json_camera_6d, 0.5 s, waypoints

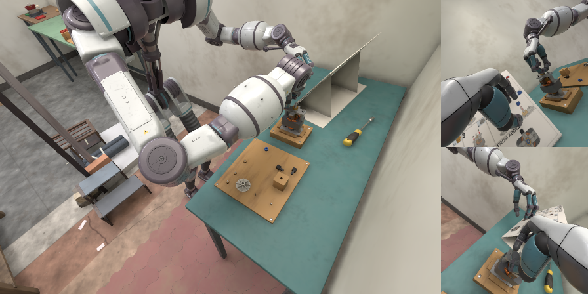R 282 -175 851, 14 61 78, 50 -73 47, 0, tips 25 44 133, 28 69 135, 9 55 81. L 374 -323 965, 31 93 20, -19 -15 97, 40, tips 21 -28 153, 30 -89 155, 6 -89 154. Base. Camera 1524, -12 -64 -76
{"right": {"position": [0.282, -0.175, 0.851], "rotation": [-0.856, -0.323, 0.404, 0.498, -0.727, 0.473], "gripper": 0.000, "thumb": [0.025, 0.044, 0.133], "index": [0.028, 0.069, 0.135], "middle": [0.009, 0.055, 0.081]}, "left": {"position": [0.374, -0.323, 0.965], "rotation": [-0.930, 0.342, -0.132, -0.192, -0.149, 0.970], "gripper": 0.040, "thumb": [0.021, -0.028, 0.153], "index": [0.030, -0.089, 0.155], "middle": [0.006, -0.089, 0.154]}, "base": [0.000, 0.000, 0.000]}

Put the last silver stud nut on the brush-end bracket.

{"right": {"position": [0.283, -0.170, 0.858], "rotation": [-0.855, -0.323, 0.406, 0.499, -0.727, 0.471], "gripper": 0.000, "thumb": [0.025, 0.048, 0.131], "index": [0.028, 0.065, 0.134], "middle": [0.009, 0.055, 0.081]}, "left": {"position": [0.374, -0.323, 0.964], "rotation": [-0.930, 0.342, -0.131, -0.192, -0.149, 0.970], "gripper": 0.041, "thumb": [0.022, -0.027, 0.153], "index": [0.030, -0.088, 0.154], "middle": [0.005, -0.089, 0.154]}, "base": [0.000, 0.000, 0.000]}
